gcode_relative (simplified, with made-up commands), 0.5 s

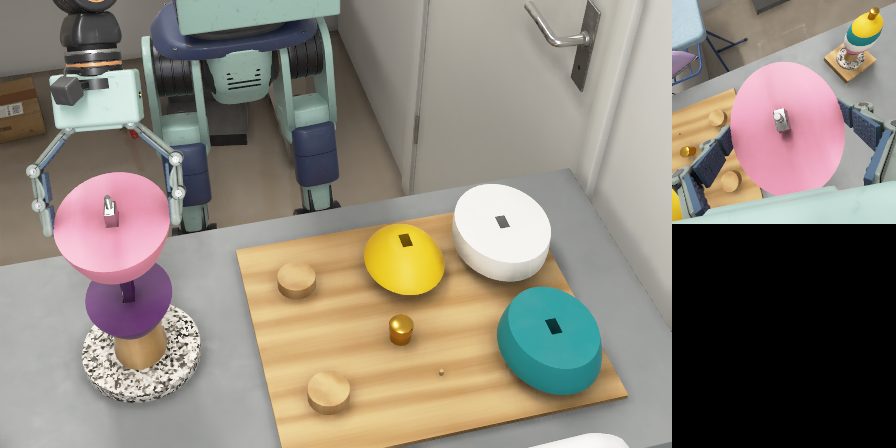R 607 -240 252, 57 -6 -82, -11 -99 -1, 133. Base. Camera 1441 -178 1065, -68 17 -71, 24 97 0

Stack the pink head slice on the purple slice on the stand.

G91 G1 X0.4 Y-0.4 Z-76.8 A0.0 B0.0 C0.0 S123.6
